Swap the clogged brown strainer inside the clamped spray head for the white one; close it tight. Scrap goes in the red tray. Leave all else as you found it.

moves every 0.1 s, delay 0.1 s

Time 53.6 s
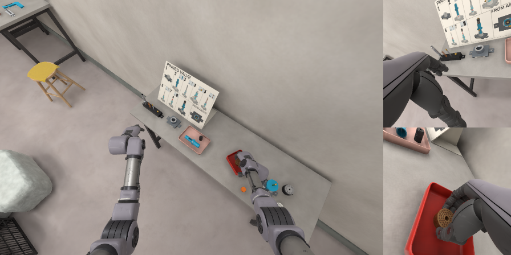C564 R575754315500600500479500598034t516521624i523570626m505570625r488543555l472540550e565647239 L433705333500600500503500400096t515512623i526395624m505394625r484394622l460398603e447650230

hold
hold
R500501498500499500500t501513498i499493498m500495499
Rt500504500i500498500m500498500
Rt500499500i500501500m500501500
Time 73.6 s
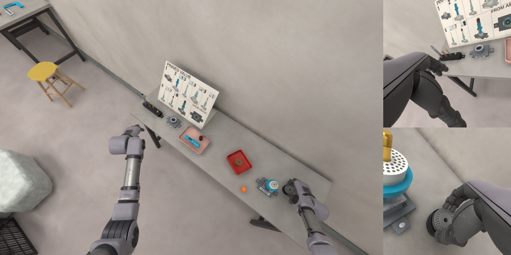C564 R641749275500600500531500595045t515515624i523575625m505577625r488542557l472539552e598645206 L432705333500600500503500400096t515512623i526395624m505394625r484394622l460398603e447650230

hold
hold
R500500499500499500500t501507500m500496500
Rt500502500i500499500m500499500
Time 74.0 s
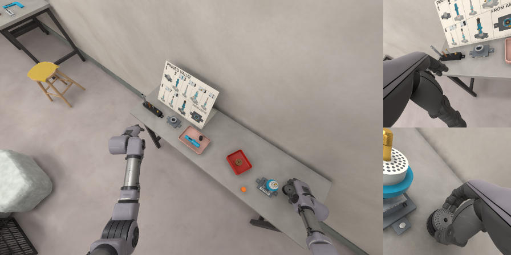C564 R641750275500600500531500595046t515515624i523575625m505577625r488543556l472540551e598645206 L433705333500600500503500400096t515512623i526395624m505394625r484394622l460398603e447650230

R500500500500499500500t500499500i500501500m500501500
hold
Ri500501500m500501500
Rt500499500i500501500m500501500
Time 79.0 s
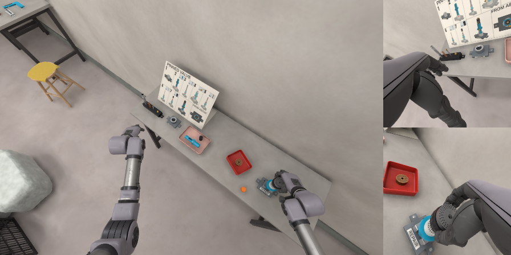C564 R612719279500600500514500599049t515514624i523578625m505579625r488543556l472540550e599640180 L433705333500600500503500400096t515512623i526395624m505394625r484394622l460398603e447650230

R500514500
R500513500
R500511500
R500509500
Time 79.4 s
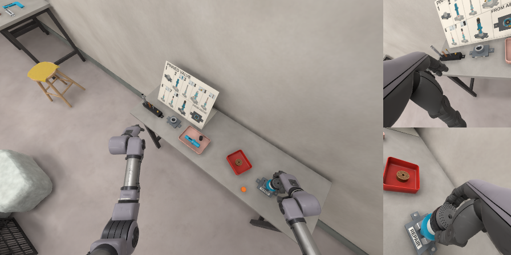C564 R612725279500600500514500599049t515514624i523578625m505579625r488543556l472540550e596642182 L433705333500600500503500400096t515512623i526395624m505394625r484394622l460398603e447650230

R500507500
R500507500
R500509500
R500510500
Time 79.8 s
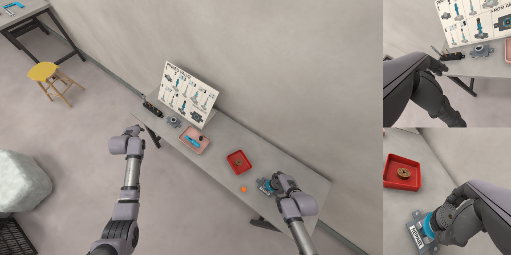C564 R612729279500600500514500599049t515514624i523578625m505579625r488543556l472540550e594644184 L433705333500600500503500400096t515512623i526395624m505394625r484394622l460398603e447650230

R500509500
R500508500
R500506501
R500505500
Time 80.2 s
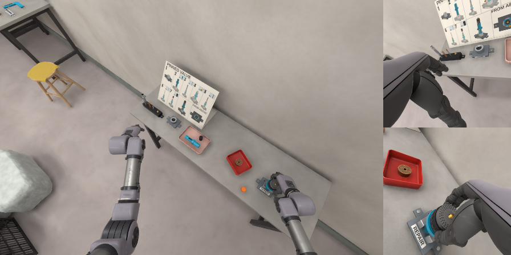C564 R612733279500600500514500599049t515514624i523578625m505579625r488543556l472540550e592645186 L433705333500600500503500400096t515512623i526395624m505394625r484394622l460398603e447650230

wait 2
Rt501514499i500494500m500493499
R501501500500499500500t500505500i500498500m500498500
Rt500499500i500501500m500501500
hold
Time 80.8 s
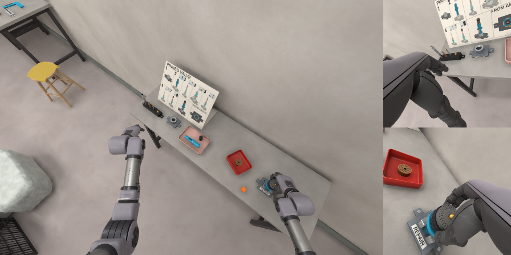C564 R612733279500600500513500599051t515513625i523578625m505580625r488543556l472540550e592646186 L433705333500600500503500400096t515512623i526395624m505394625r484394622l460398603e447650230

Ri500501500m500501500
Rt500499500i500501500m500501500
Rt500498500i500503500m500503500
R500499500t500494500i501507500m500506500r500499503l500499503
R500492500t500493500i501508500m500507500r500498506l501498505
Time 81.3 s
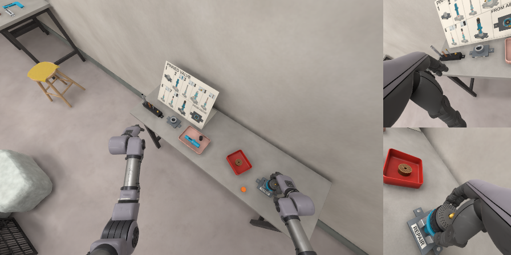C564 R612733279500600500513500599058t515510624i524583625m505584625r488542556l472540551e592646186 L433705333500600500503500400096t515512623i526395624m505394625r484394622l460398603e447650230

R500483500t500495500r500497507l501497506
R499474500500498500500t500498500i500502500m500502500r500499506l500499505
R497468500500495500500r500500504l500500504
R491471499500492500500
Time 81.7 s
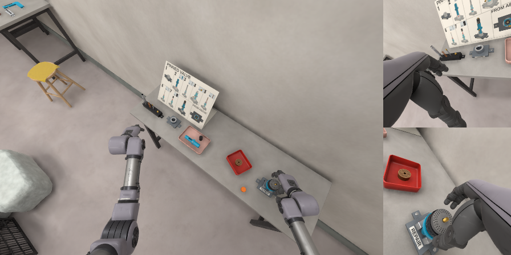C564 R611723279500600500510500600068t515505624i524588625m505588625r489540564l473538558e597642182 L433705333500600500503500400096t515512623i526395624m505394625r484394622l460398603e447650230

R483479498500489500500
R474494498500486500500r500500501
R471507497500484500500
R471516498500483501500
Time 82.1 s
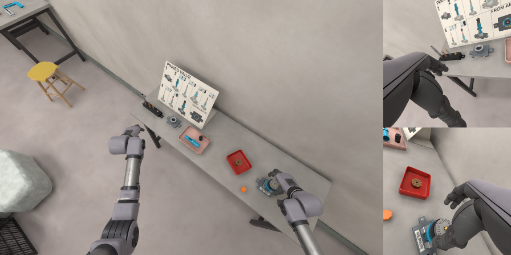C564 R602720278501600500491500600068t515505624i524588625m505588625r489540566l473538559e597641179 L432705333500600500503500400096t515512623i526395624m505394625r484394622l460398603e447650230

R473520498500482501500
R476521498500482500500
R477521498500482500500
R478523497500482500500
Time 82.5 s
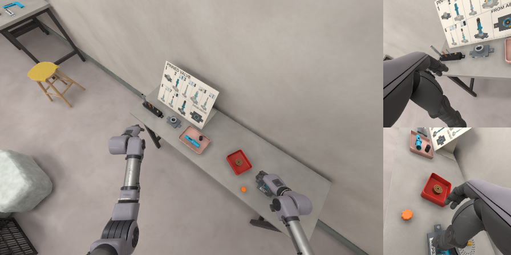C564 R591728277500600500466500594068t515505624i524588625m505588625r489540566l473538559e591645182 L432705333500600500503500400096t515512623i526395624m505394625r484394622l460398603e447650230

R479524498500482500500
R477527498500482500500
R477528498500483500500
R480527498500486500500
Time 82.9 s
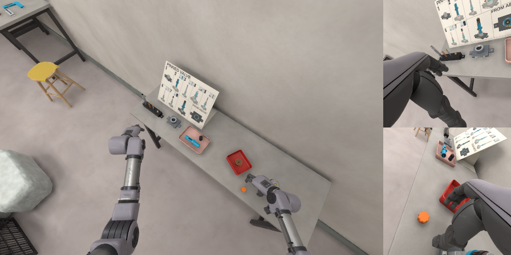C564 R582739276500600500443500582068t515505624i524588625m505588625r489540566l473538559e585649189 L432705333500600500503500400096t515512623i526395624m505394625r484394622l460398603e447650230

R484524498500489500500
R488518499500492500500
R492512499499495500500
R497506499
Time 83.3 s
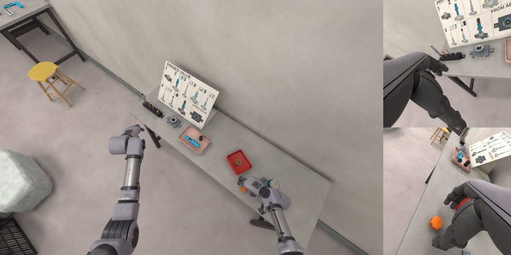C564 R577747275500600500433500575068t515505624i524588625m505588625r489540566l473538559e580651196 L432705333500600500503500400096t515512623i526395624m505394625r484394622l460398603e447650230

hold
hold
hold
R501507499t500503500i500496500m500496500
R501514498t500507500i499493500m500493500
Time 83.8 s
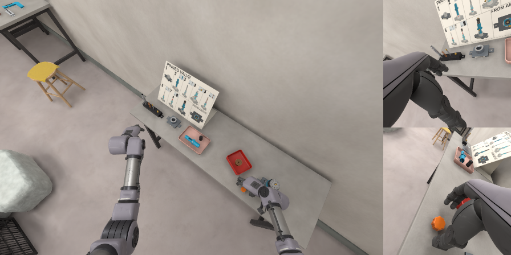C564 R576748275500600500433500574068t515505624i524588625m505588625r489540566l473538559e580651197 L433705333500600500503500400096t515512623i526395624m505394625r484394622l460398603e447650230

R500516498t500510500i499490500m500490500
R500513499t500511500i499490500m500490500
R500507500t500511500i499489500m500489500
Rt500510500i499489500m500489500
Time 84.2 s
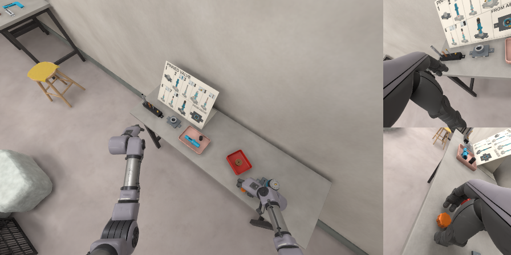C564 R577754275500600500433500574045t515516625i523576625m505577625r489540566l473538559e579652200 L432705333500600500503500400096t515512623i526395624m505394625r484394622l460398603e447650230

Rt500510500i499489500m500489500
Rt500510500i500495500m500495500
Rt500504500i500495500m500495500
Rt501503499i500497499m500497499
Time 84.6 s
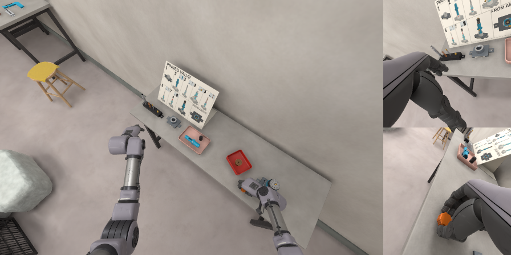C564 R577754275500600500433500574024t515527625i522566626m505566626r489540566l473538559e579652200 L433705333500600500503500400096t515512623i526395624m505394625r484394622l460398603e447650230

Rt501512496i499492498m500492497r500500498l500500499
Rt502522492i499489496m500489495r500500497l500500497
Rt502525491i499488496m500488495
Rt502524492i499487496m500487495r500500497
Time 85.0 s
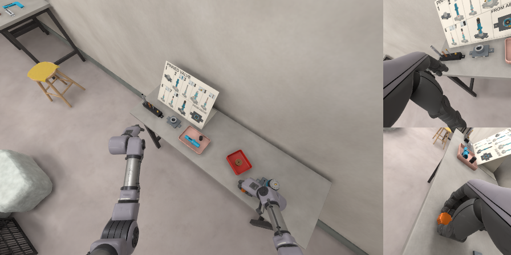C564 R577754275500600500433500574021t515528624i522564625m505565625r489540564l473538558e579652200 L433705333500600500503500400096t515512623i526395624m505394625r484394622l460398603e447650230

Rt501516496i499491498m500490497r500500497l500500498
R500499500l500500498
R500491500500497500500r500500497l500500498
R501481500500493500500m500491496l500501498
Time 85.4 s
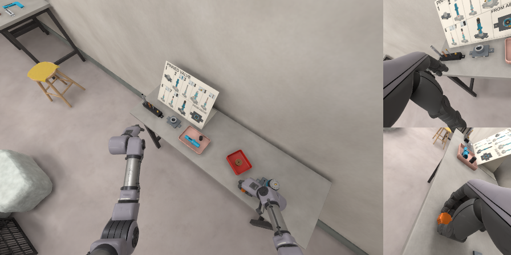C564 R577754275500600500433500574021t515527624i522563625m505564626r489540561l473538555e579652200 L432705333500600500503500400096t515512623i526395624m505394625r484394622l460398603e447650230

R505471501500482500500
R509465501500470500500t501518495r500501498l500501498
R514464502500463500500t501519494m500491496r500501498l500501498
R517468502500461501500t501522493i499490497m500490496
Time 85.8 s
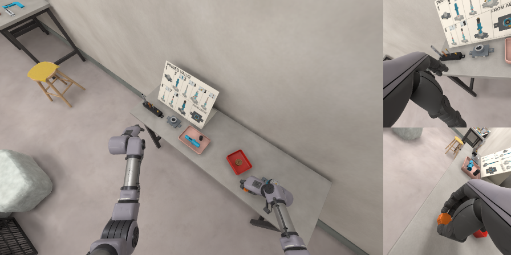C564 R578743275501600500417501556021t515527624i522563625m505564625r488541558l473539553e585650198 L432705333500600500503500400096t515512623i526395624m505394625r484394622l460398603e447650230

R519474502500462501500t502524492i499489496m500488495r500501499l500501499
R521476503500461501500t502525492i499488496
R522479503499461500500r500501499
R524481503499460500500i499489496r500501499
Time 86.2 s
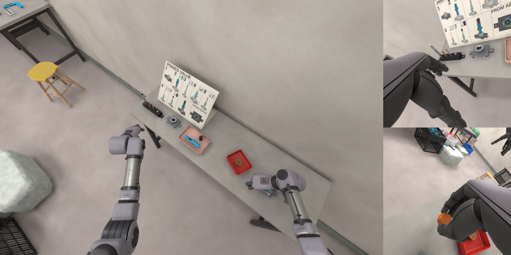C564 R586732275500600501400500505021t514527624i522562625m505564625r488542556l472540551e593647208 L433705333500600500503500400096t515512623i526395624m505394625r484394622l460398603e447650230

R526482503499460500500
R528484503499461500500
R529486504499461500500
R532487504499461500500
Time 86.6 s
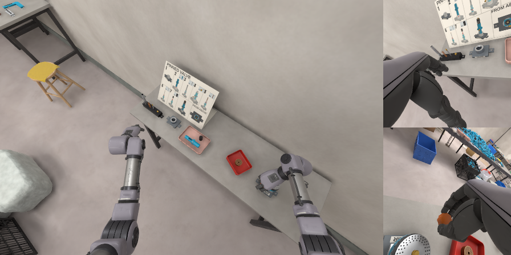C564 R596724276500600501413500451020t514528624i522562625m505564625r488543556l472540551e593645221 L433705333500600500503500400096t515512623i526395624m505394625r484394622l460398603e447650230

R531489504499467500500
R529492503500473499500
R522497503500481499500
R515500502499488499500
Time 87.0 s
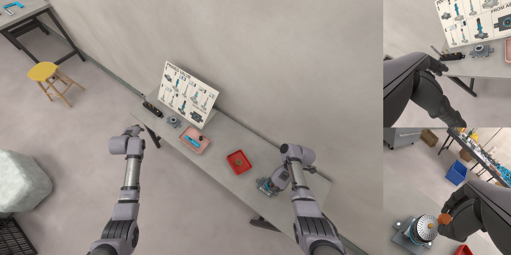C564 R609720278499600501445500417020t514528624i522562625m505564625r488543556l472540551e591643232 L433705333500600500503500400096t515512623i526395624m505394625r484394622l460398603e447650230

R507501501499494500500
Rt503521493i499491497m500489495
Rt502517495i499493498m500491496
hold
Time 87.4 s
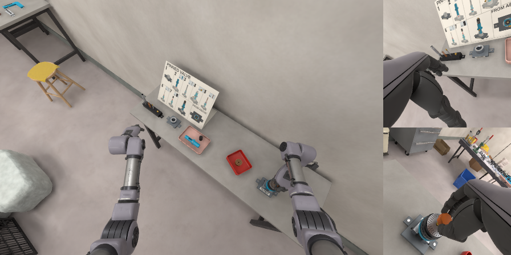C564 R613720278499600500455499411021t515527624i522563625m505564625r488543556l472540551e590642236 L433705333500600500503500400096t515512623i526395624m505394625r484394622l460398603e447650230

hold
hold
R499503500
R499505500
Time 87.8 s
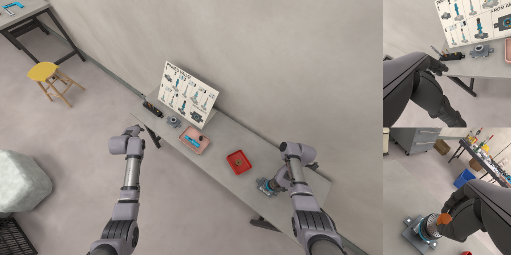C564 R613720278500600500455500411021t515528624i522563625m505564625r488543556l472540551e590642236 L433705333500600500503500400096t515512623i526395624m505394625r484394622l460398603e447650230

R499506500
R500506501501500499500
R500506500
R500506500500500500500
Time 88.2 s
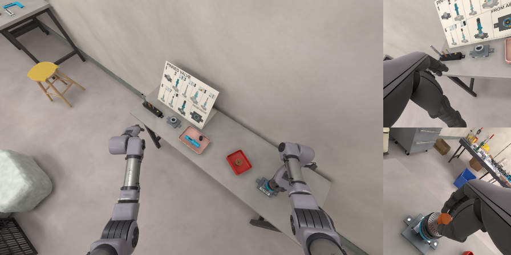C564 R613722278500600500455500411021t515528624i522563625m505564625r488543556l472540551e589642237 L433705333500600500503500400096t515512623i526395624m505394625r484394622l460398603e447650230

R500507500
R500506500
R500504500
Rt501519494i499490497m500489496
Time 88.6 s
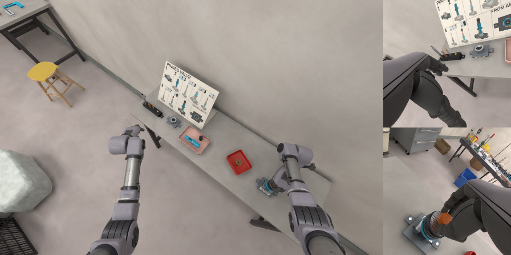C564 R613724278500600500455500411021t515528624i522563625m505564625r488543556l472540551e588641239 L433705333500600500503500400096t515512623i526395624m505394625r484394622l460398603e447650230

Rt501521493i499489496m500488495
Rt502524492i499488496m500487495
R499503500500503500500
R499503500500514500500
R499503500501528500500
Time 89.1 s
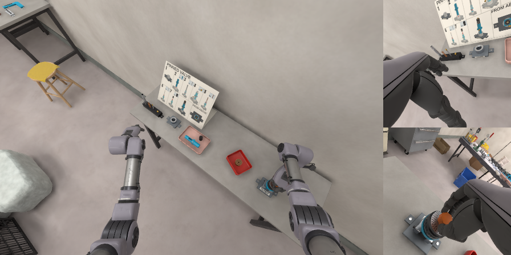C564 R613725278500600500448500415020t514528624i522563625m505565625r488543556l472540551e589641239 L433705333500600500503500400096t515512623i526395624m505394625r484394622l460398603e447650230

R499503500501543500500
R499503500501553500500
R499503500500558500500
R499502500501558501500
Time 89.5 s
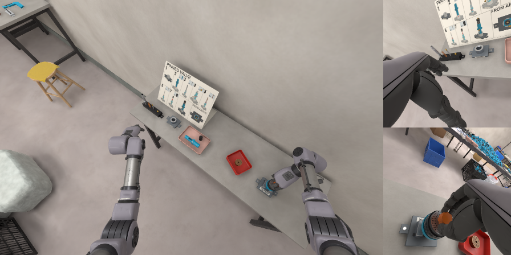C564 R613725278501600500410501457020t514529624i522563625m505565625r488543556l472540551e598640232 L433705333500600500503500400096t515512623i526395624m505394625r484394622l460398603e447650230

R500502501501559501500
R500503501501558501500
R500502501501559500500
R500502501501559500500
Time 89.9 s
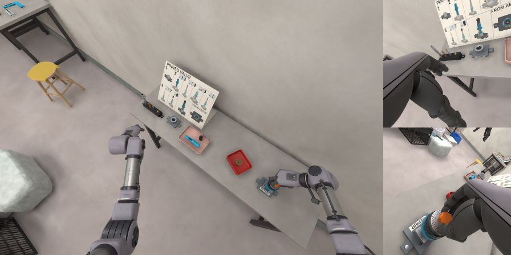C564 R612725278501600499412501547020t515528624i522563625m505564625r488543556l472540551e611636204 L433705333500600500503500400096t515512623i526395624m505394625r484394622l460398603e447650230

R501503501501555500500
R501503500501551500500
R501503500501546500500
R501502500501544500500
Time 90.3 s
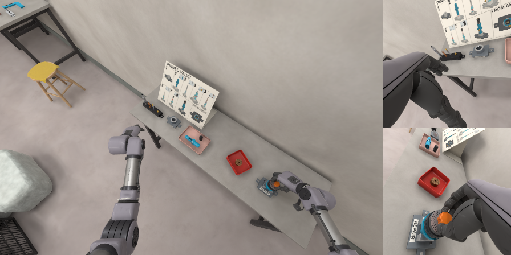C564 R612725279500600499466501594020t516528624i522563625m505564625r488543556l472540551e608637187 L432705333500600500503500400096t515512623i526395624m505394625r484394622l460398603e447650230

R501502500501543499500
R501502500501544499500
R501502500501544499500
R501503500500544500500
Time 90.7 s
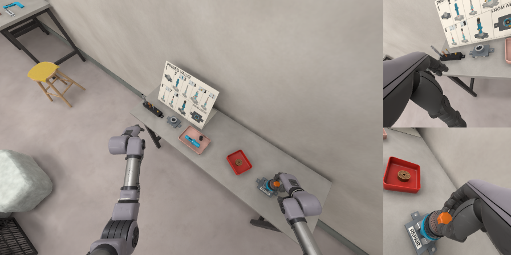C564 R612725279500600500526500596020t516528624i522563625m505564625r488543556l472540551e594644182 L432705333500600500503500400096t515512623i526395624m505394625r484394622l460398603e447650230

R501503500500550500500
R501503500500556499500
R501503500500560499500
R502503499500560499500
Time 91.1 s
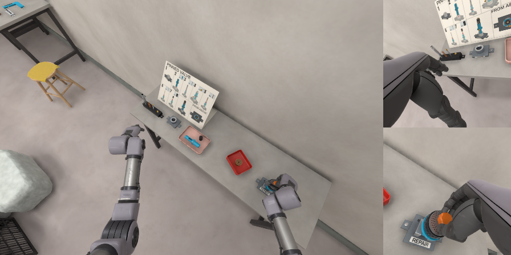C564 R612725279499600501586500552020t515528624i522562625m505564625r488543556l472540551e579651189 L432705333500600500503500400096t515512623i526395624m505394625r484394622l460398603e447650230

R502503499499558500500
R501503499499558500500
R501503499499559500500
R501503498499560500500
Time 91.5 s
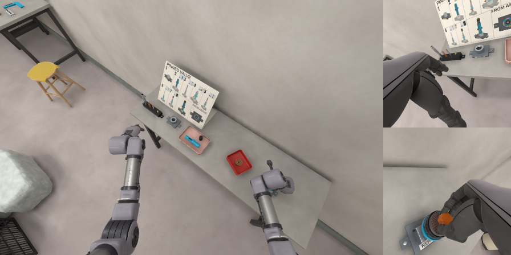C564 R613725279499600501596501472020t514528624i522562625m505564625r488543556l472540551e572653209 L433705333500600500503500400096t515512623i526395624m505394625r484394622l460398603e447650230

R500502498499559500500
R500502498499554500500
R499502499499535500500
R499502499
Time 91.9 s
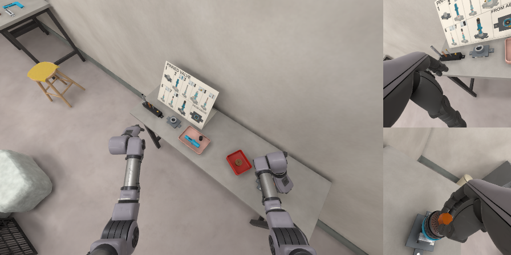C564 R613725279500600501556501417020t513528624i522562625m505564625r488543556l472540551e574650226 L433705333500600500503500400096t515512623i526395624m505394625r484394622l460398603e447650230

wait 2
Rt502517495i500492498m500491497
R499501500500499500500t501505499i500498499m500497499
Rt500499500i500501500m500501500
R499501500500497500500
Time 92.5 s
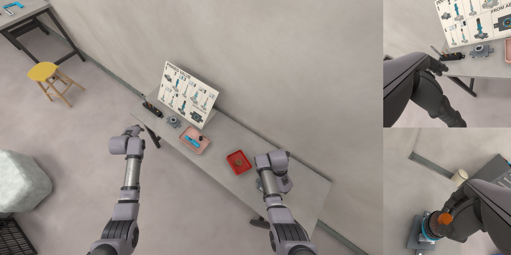C564 R613725279500600500555500416021t514527624i522563625m505565625r488543556l472540551e575650227 L433705333500600500503500400096t515512623i526395624m505394625r484394622l460398603e447650230

R499501500500487500500t500499500
R499501500500473500500i500501500m500501500
R499501499500458500500t500497500i500503500m500503500
R499500500500448500500t500494500i501508500m500506500r500499503l500499503
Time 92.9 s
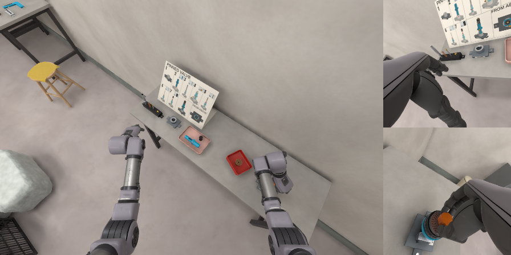C564 R613725279500600500575500434025t514525624i522565625m505567625r488543556l472540551e572652218 L432705333500600500503500400096t515512623i526395624m505394625r484394622l460398603e447650230

R500500499500443500500r500497506l501498505
R500500500500442499500t501498500r500498507l501498506
R500500500501442499500i500501500r500499506
R499499500501442500500t501501500r500500504l500499503
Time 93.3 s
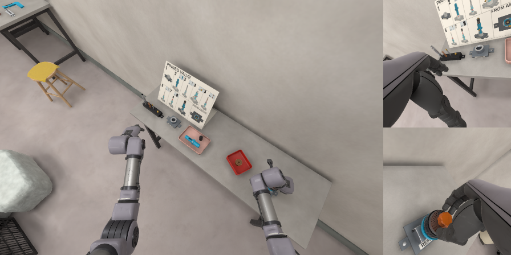C564 R613725279500600499600500508036t514521624i523572625m505572625r489540562l473538557e574653197 L433705333500600500503500400096t515512623i526395624m505394625r484394622l460398603e447650230

R499499499501442501500r500500503l500500502
R500499499501441500500
R500499499501445500500l500500501
R500499500501449501500
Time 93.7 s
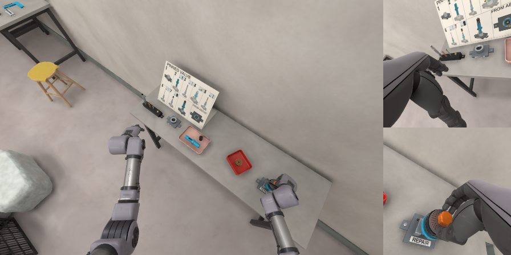C564 R612725279501600499562500579036t515521624i523572625m505572625r489540566l473538559e587647183 L433705333500600500503500400096t515512623i526395624m505394625r484394622l460398603e447650230

R500499500501453501500
R501499500501454501500
R501499500500456501500
R501499500500457501500
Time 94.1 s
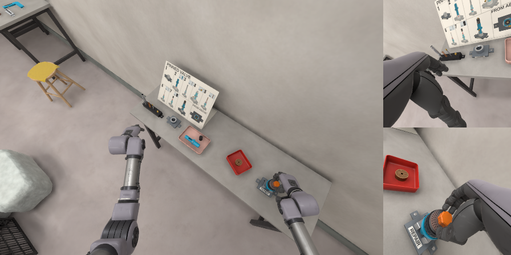C564 R612725278501600499508500600036t515521624i523572625m505572625r489540566l473538559e597642182 L433705333500600500503500400096t515512623i526395624m505394625r484394622l460398603e447650230

R500499500500457501500
R500499500500455501500
R500498500500451501500
R500498501500445501500
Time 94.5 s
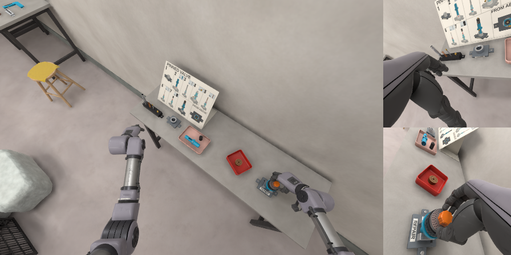C564 R612726278501600500449501586036t515521624i523572625m505572625r489540566l473538559e610636191 L433705333500600500503500400096t515512623i526395624m505394625r484394622l460398603e447650230

R500498501499442501500
R500498501499442501500
R500498500499442501500
R500499500499442501500
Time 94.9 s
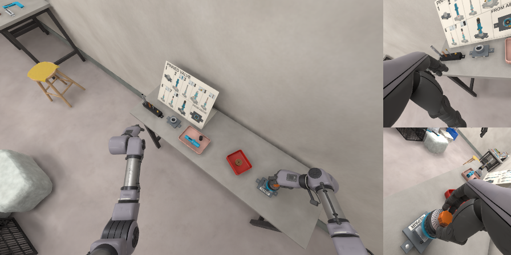C564 R613725278501600501403501523036t515521624i523572625m505572625r489540566l473538559e609638211 L433705333500600500503500400096t515512623i526395624m505394625r484394622l460398603e447650230

R500499500498442500500
R500499501498442500500
R500499501498441499500
R499498501498447499500
